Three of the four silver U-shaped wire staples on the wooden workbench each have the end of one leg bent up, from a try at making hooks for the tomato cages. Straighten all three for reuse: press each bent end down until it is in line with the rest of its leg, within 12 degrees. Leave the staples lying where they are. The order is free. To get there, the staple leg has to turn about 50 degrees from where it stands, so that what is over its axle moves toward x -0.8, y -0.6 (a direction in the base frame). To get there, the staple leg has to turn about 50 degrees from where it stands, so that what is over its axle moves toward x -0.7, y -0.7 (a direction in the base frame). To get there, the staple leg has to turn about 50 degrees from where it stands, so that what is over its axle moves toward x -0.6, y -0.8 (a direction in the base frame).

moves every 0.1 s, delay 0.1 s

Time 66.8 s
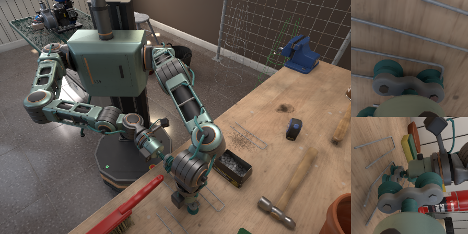C544 R498637342568517429512402487040e385624395 L511655322500600499566499425040e501594395

R500511498
R501509498
R500508499
R498507500
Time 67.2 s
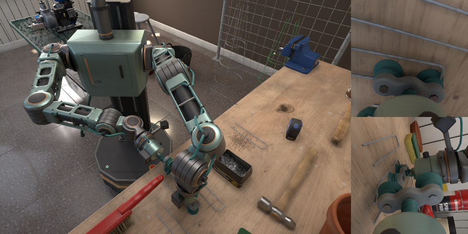C544 R497640342568517429512402487040e385625395 L511655322500600499566499425040e501594395

R497509501
R497510501501499501500
R499513499
R500517498501500502500
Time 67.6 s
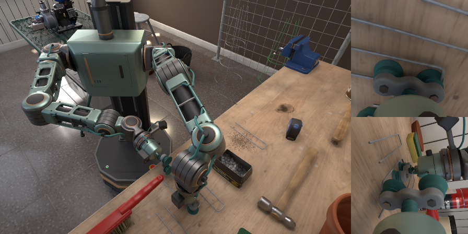C544 R496642344568517429512402487040e383626394 L511655322500600499566500425040e501594394

R500520498
R500523498
R500524498501500502500
R500525498
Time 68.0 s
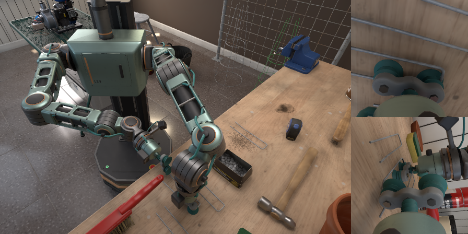C544 R496642344568516429511401488040e383626394 L511655322500600499566500425040e501594394

R500525498
R500524498501499502500
R500524498
R500524497
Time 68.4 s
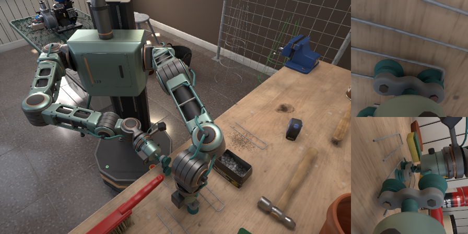C544 R495643344569514429509401489040e382627394 L511655322500600499566500425040e502594394

R501523497
hold
hold
R501512497 L501514498
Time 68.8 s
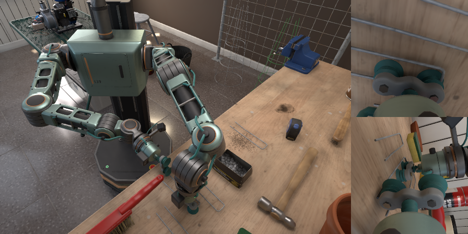C544 R495644344569514429509401490040e382627394 L511655322500600500566500425040e502595394

R502503496 L501513499500500499500
R501494497501500502500 L501510499498500497500
R498486501e496494499 L501505498495500495500
R492477510e488493497 L502501498492500492500
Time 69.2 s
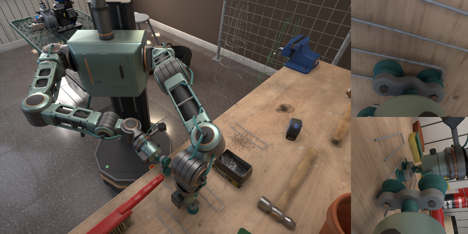C544 R495643344569516429511401488040e382626394 L511655322501600498566498425040e498592395

R485474519 L502497497489500490500e446490501
R478473525 L503496496490500491500
R475475530 L505497495493500493500
R475478530 L508499493496499495500
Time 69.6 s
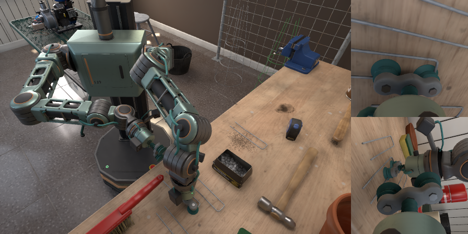C544 R489632351569516429511401488040e374622393 L511653321513598485565480426040e481588396

R478482526 L510501491498498498500
R487490515 L512502489499496499500
R496498505 L515502488499495499500
L515502486499494500500
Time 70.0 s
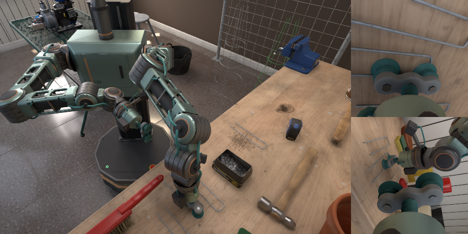C544 R480624362569516429511401489040e366619392 L515653317517597482566475429040e483590395

L515502486500492500500
L515502486500492500500
L515502487499492500500
L513502488499493500500
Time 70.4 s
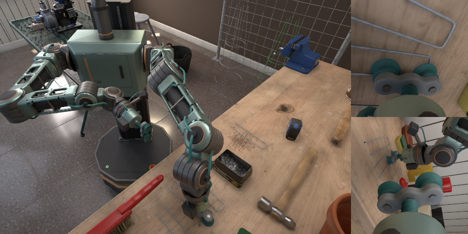C544 R480624362569516429512401488040e366619392 L522653312519597484573475437040e497596393

L510502491500494500500
L508501494500495501500
L505500496501497501500
L502494498502499502500
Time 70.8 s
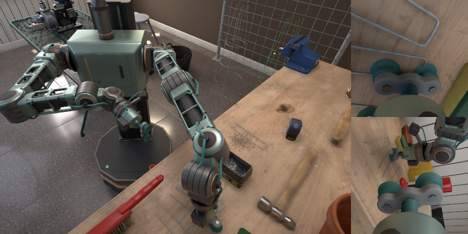C544 R480624362569516429512401488040e366619392 L526653308520597486579476444040e505602393

L498486500503499504500
L493477504502500504500
L490471509501500502500
L492466519
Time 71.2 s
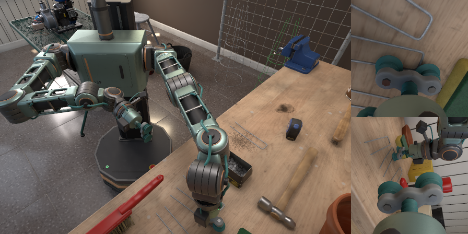C544 R480624362569517429512401488040e366619392 L526647308515598490581482444040e507602393

L496463529e491451515
L498469531
L500478528501500501500
L499483526
